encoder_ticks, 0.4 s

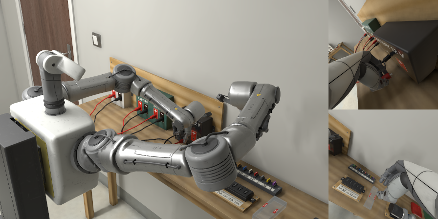R joints 115 106 -103 103 -82 62 -160, 545 -447 1199, 0 0 -100, 100 0 0, 25, tips 15 30 134, 26 71 135, 7 71 135, -11 44 71. L joints 94 16 -96 79 83 -101 161, 673 -8 939, 5 -1 -100, -20 -98 0, 10, tips 16 -37 134, 25 -64 135, 7 -64 135, -11 -47 60. Torso joints 728. Base. Camera -428 -1021 1859, 62 64 -45, 72 -69 1
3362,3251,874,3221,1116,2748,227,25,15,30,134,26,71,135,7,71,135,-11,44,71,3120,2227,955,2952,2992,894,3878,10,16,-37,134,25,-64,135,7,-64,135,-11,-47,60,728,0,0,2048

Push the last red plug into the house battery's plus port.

3362,3252,874,3222,1116,2748,227,25,15,29,134,26,71,136,7,72,135,-11,44,71,3105,2153,963,2774,3022,866,3878,0,17,-63,123,23,-50,130,6,-51,129,-11,-47,60,728,0,0,2048
